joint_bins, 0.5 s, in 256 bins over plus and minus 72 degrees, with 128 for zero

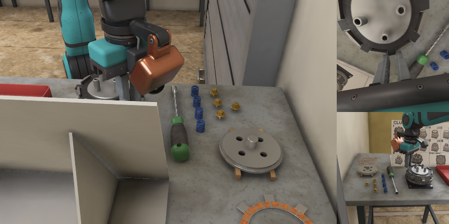R joints -22 2 107 0 71 -17, 616 229 75, 0 0 -100, -64 77 0, 13. Camera 1064 285 391, -79 2 -61, 3 100 0

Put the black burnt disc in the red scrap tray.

128 127 126 128 131 128 0
